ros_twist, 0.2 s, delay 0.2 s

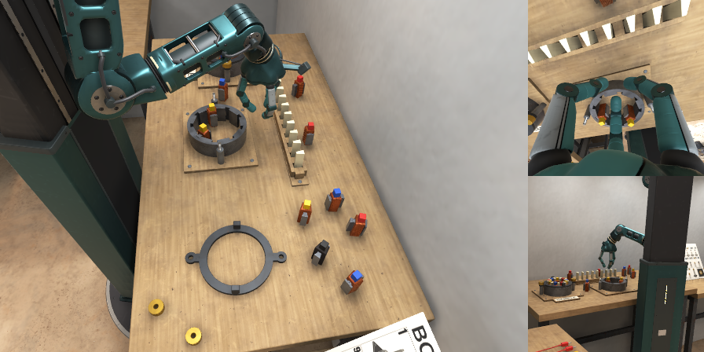R 268 179 124, 2 0 -100, -50 -87 -1, 28, tips 0 -22 153, 19 11 153, -19 11 152. Base. Camera 316 -465 665, -3 62 -78, 99 11 5

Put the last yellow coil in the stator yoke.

twist: {linear: {x: 0.098, y: -0.270, z: -0.003}, angular: {x: 0.01, y: 0.01, z: -0.84}}
gripper: {position: 0.028}
thumb: {thumb_x: 0.000, thumb_y: 0.000, thumb_z: 0.000}
index: {index_x: 0.000, index_y: 0.000, index_z: 0.000}
middle: {middle_x: 0.000, middle_y: 0.000, middle_z: 0.000}
cmd_vel: {linear: {x: 0.000, y: 0.000}, angular: {z: 0.00}}
